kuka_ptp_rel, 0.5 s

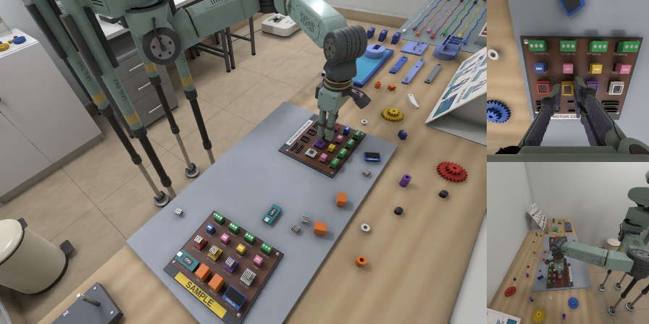R joints -62 100 93 98 80 85 -33, 737 117 46, 0 0 -100, -4 -100 0, 21. Torso joints 615. Base. Camera 931 -442 570, -47 47 -75, 78 61 -10

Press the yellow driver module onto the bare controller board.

PTP_REL {A1 -0.02, A2 -0.36, A3 0.47, A4 0.15, A5 0.42, A6 -0.44, A7 -0.08}
GRIP(11.1)
